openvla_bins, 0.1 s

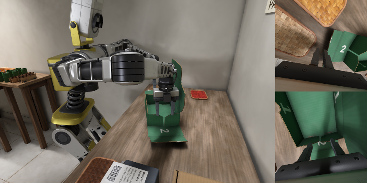R 131 101 742, 4 92 38, 100 -4 0, 59. L 124 -27 1136, 4 100 9, 0 9 -100, 14. Base. Camera 465, -3 -92 -38

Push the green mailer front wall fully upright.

128 128 128 128 128 128 138 128 129 129 127 128 128 32 128 128 128
